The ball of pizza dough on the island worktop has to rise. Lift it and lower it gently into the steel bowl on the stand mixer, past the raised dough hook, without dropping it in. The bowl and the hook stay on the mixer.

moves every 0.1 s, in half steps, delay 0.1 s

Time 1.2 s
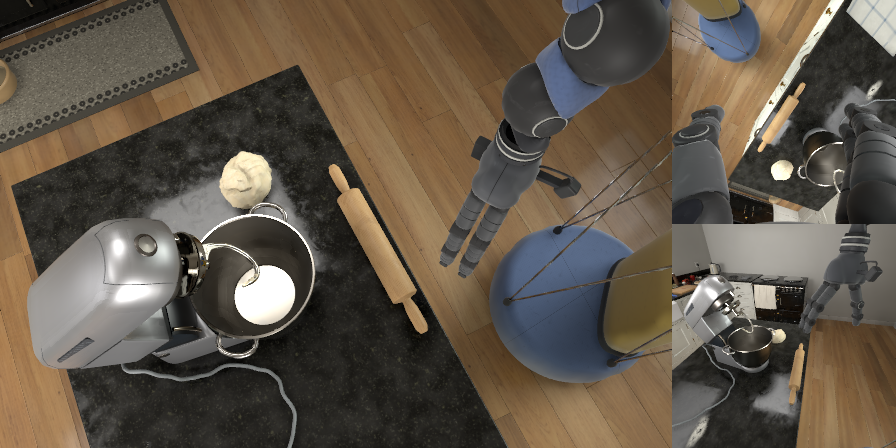C570 R543696325500599489444490418152t500408677i515590678m485590678e573584436

R400546567492522501500e482554564
R401546565492522501500e483556559
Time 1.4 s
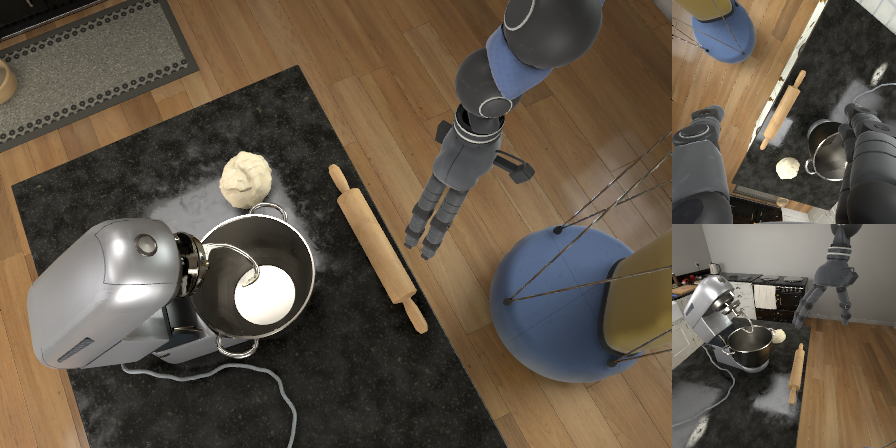C570 R532701332500599486438489423152t500408677i515590678m485590678e571590443

R402548564491522498500e482560554
R402548561491522498500e484560549
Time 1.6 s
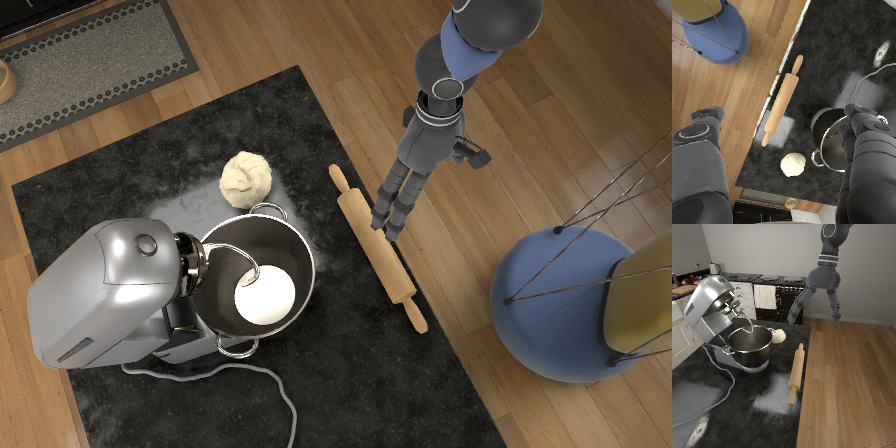C570 R521706339499598483431487429152t500408677i515590678m485590678e569595450

R402550561491524498500e485562545
R404552562491524498500e485566542
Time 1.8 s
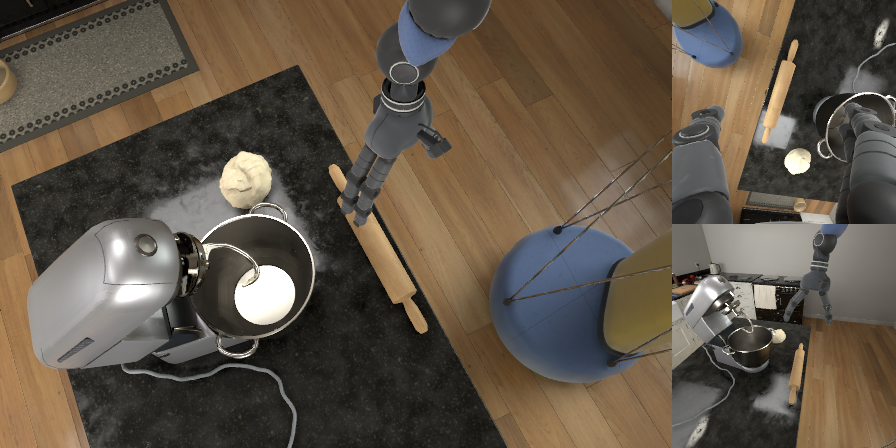C570 R510712346499598479425486435152t500408677i515590678m485590678e567602455

R405552560490524496500e485564535
R402552561490526496500e485566532
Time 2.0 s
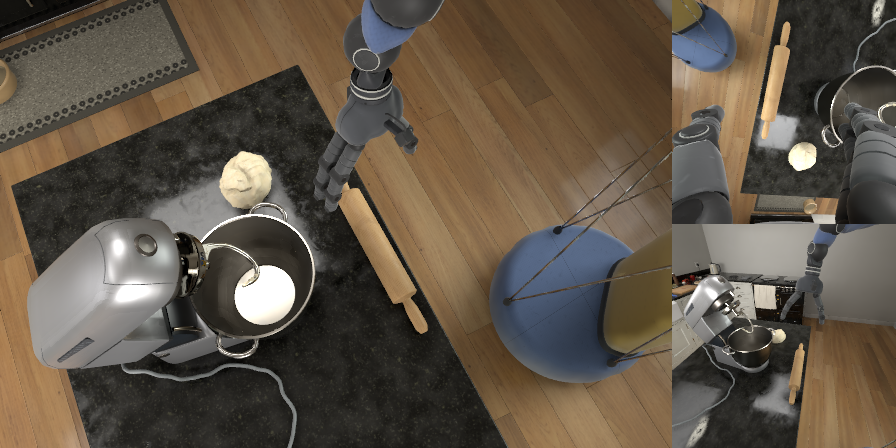C570 R500718353499597476420485442152t500408677i515590678m485590678e566608459

R405554560490526496500e483570522
R406558559490526496500e484572518
